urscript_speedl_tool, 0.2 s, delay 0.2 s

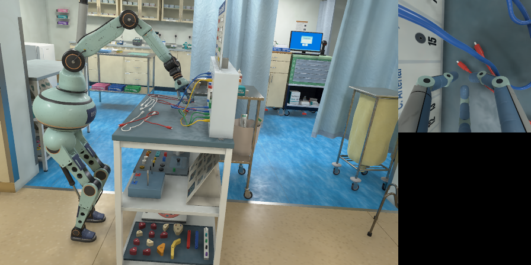R -28 426 1790, 49 82 -29, -70 58 43, 22, tips 0 -22 146, 15 9 144, -15 9 144. Base. Camera 1336, 2 33 94, 100 -7 0

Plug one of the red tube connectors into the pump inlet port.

speedl(in_tool([0.008, -0.025, 0.070, 0.00, -0.02, -0.04]), a=5)
rq_move(205)
set_thumb([0.000, 0.024, -0.001])
set_index([0.000, 0.000, 0.000])
set_middle([0.000, 0.000, 0.000])
set_base([0.000, 0.000, 0.00])
